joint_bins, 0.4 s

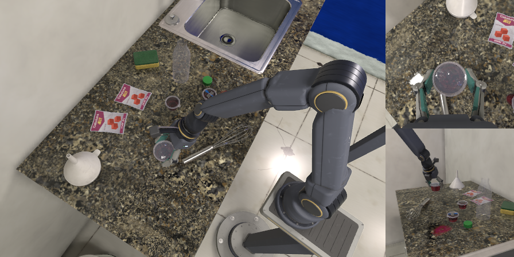R joints 11 23 17 123 53 23 80, 518 118 84, 30 44 -85, 83 -56 0, 67. Camera 318 311 821, 22 -38 -90, -79 -61 7

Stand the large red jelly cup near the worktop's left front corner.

112 119 150 146 127 130 111 175
